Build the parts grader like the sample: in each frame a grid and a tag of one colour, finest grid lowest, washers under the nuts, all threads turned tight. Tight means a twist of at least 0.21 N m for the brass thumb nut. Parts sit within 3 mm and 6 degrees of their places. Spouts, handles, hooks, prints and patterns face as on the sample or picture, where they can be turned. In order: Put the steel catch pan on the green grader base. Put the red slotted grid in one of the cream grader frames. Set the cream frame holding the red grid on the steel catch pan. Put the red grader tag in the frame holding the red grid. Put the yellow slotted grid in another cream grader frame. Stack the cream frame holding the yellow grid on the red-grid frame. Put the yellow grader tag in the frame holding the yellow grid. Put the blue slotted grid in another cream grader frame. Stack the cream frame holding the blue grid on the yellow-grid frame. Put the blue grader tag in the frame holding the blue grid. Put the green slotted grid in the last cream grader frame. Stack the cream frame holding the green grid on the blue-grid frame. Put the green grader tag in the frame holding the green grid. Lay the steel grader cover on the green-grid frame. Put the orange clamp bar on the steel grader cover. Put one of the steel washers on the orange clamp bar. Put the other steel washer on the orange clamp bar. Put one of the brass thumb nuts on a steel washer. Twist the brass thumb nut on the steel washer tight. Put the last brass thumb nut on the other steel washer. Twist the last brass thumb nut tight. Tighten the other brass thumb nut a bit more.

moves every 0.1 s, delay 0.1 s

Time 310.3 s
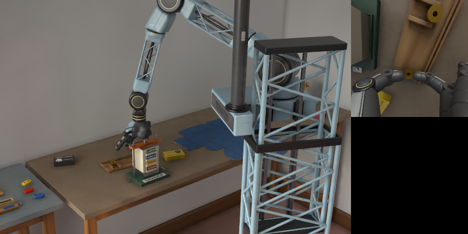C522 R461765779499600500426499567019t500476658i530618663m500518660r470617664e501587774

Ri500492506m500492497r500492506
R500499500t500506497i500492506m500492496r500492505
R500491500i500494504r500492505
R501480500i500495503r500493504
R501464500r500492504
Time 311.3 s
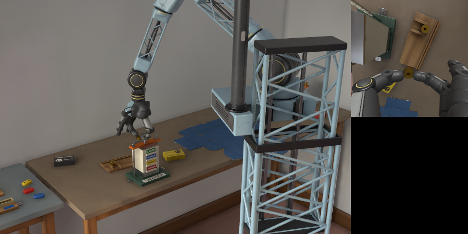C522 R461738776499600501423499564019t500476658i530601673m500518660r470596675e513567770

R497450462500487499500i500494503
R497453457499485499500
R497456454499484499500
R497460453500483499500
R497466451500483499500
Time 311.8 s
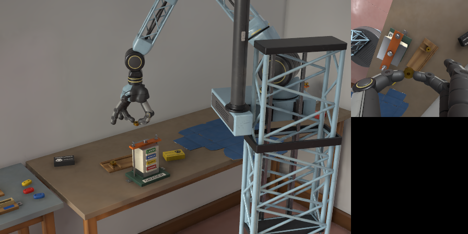C522 R460711753499600501408499540019t500476659i530594677m500518660r470595676e527547756

R497475453499483499500
R497490462499486500500e501496492
R498505471499490500500e492504495
R498522481500494500500e482512498
R499531490500496500500e477518499
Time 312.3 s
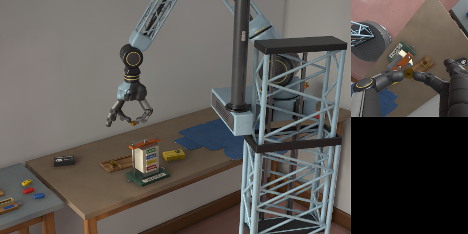C522 R458708735500600501402500519019t500476659i530594677m500518660r470595676e526546751

R500530496e479517500
R500521499e486512499
R500511500
R501503500
hold
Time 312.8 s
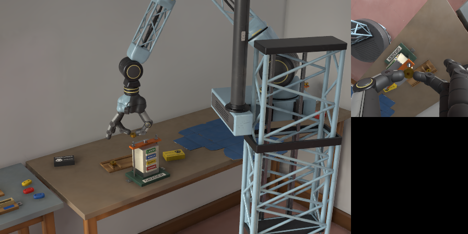C522 R458718734500600500402500517019t500476659i530594677m500518660r470595676e520551750

hold
R500505501
R499510501
R499511501
R500507500
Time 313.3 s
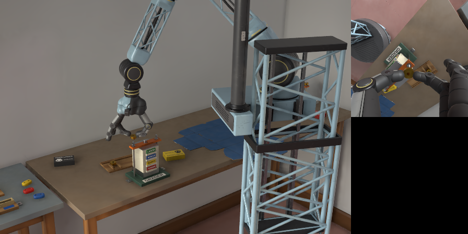C522 R458721734500600500402500517019t500476659i530594677m500518660r470595676e517553750

R501503500
R501501500
hold
hold
R500501500
R500503500
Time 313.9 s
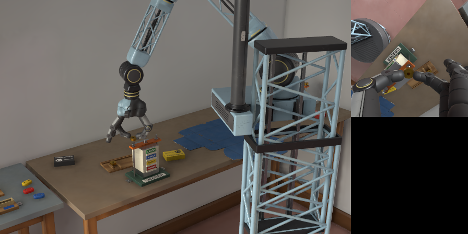C522 R458722734500600500402500517019t500476659i530594677m500518660r470595676e517554750

R500504500
R500504500
hold
hold
hold
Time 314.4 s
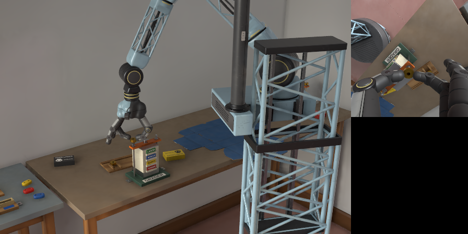C522 R458724734500600500402500517019t500476659i530594677m500518660r470595676e516555750

R501503500
R501506500
R501508500
R500506500500502500500
R500503501500511500500
R500501501500523500500
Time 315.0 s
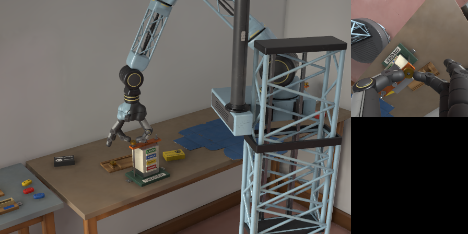C522 R458727734500600500402500520019t500476658i530594677m500518660r470595676e514556749

R501501501500535500500
R501501501500543500500
R501501501500546500500
R501501501500547500500
R501501501500547500500
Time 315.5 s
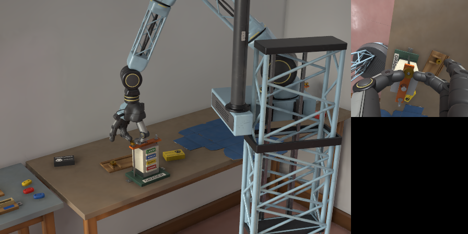C522 R458727734500600500429500571019t500476658i530594677m500518660r470595676e513555741

R501501501500546500500
R501501501500540500500
R501501501500532500500
R501501501500519500500
hold
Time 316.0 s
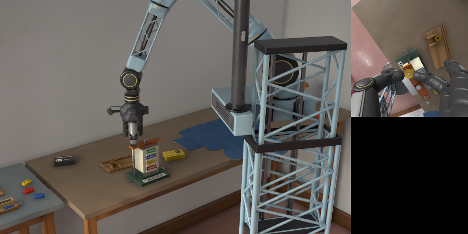C522 R459727735500600500498500600019t500476658i530594677m500518660r470595676e512554731

hold
R501501501500502500500t500504498m500494498
R501501501500505500500t500501499m500498499
R501501501500506500500t500499500m500501500
R500500501500506500500
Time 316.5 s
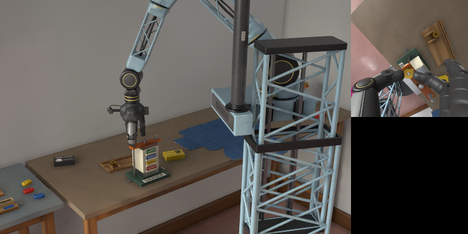C522 R459727735500600500505500600019t500476658i530594677m500518660r470595676e512554730

R500500501500504500500t500499500m500502500
R500499500501503500500t500499500m500502500
R501498501t500497500m500504500
R501497501t500493500i500510495m500508500r500510495
R501496504t500491500i500517491m500510500r500518490
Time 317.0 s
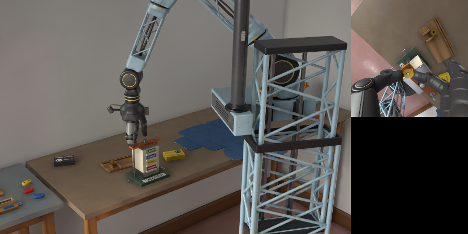C522 R459726735500600500511500599025t500473658i530595677m500521660r470595676e512554729

R501496504t500490501i500517490m500511500r500519489
R501496504t500490506i500516489m500511505r500516489
R501498504t500489511i500514489m500512510r500512490
R501499505t500488515i500511491m500512514r500509493
R501500505t500488512m500511513
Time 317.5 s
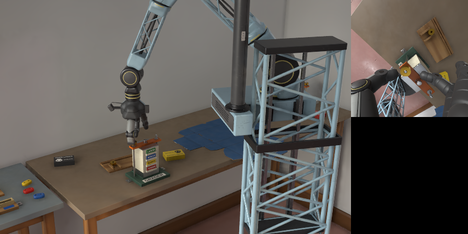C522 R459725737500600500511500599054t500460664i530618663m500537665r470619662e513553729

R501500505t500493507r500503498
R501500505i500502499
hold
hold
hold
